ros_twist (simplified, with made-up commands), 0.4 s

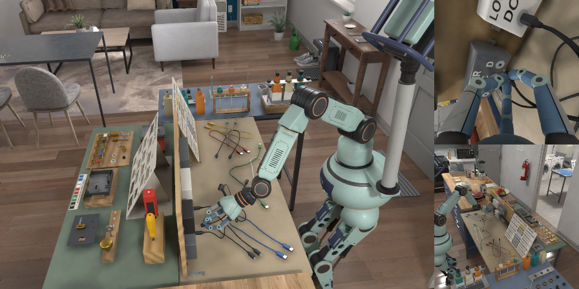R 652 272 940, 83 8 -56, -56 8 -82, 4, tips 0 -5 144, 13 4 145, -10 6 145. Base. Camera 706 1237 1965, -9 -82 -57, -99 12 -2

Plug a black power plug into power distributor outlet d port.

twist: {linear: {x: 0.009, y: 0.001, z: 0.001}, angular: {x: -0.01, y: -0.20, z: -0.08}}
gripper: {position: 0.000}
thumb: {thumb_x: 0.000, thumb_y: 0.000, thumb_z: 0.000}
index: {index_x: 0.000, index_y: 0.000, index_z: 0.000}
middle: {middle_x: 0.000, middle_y: 0.000, middle_z: 0.000}
cmd_vel: {linear: {x: 0.000, y: 0.000}, angular: {z: 0.000}}
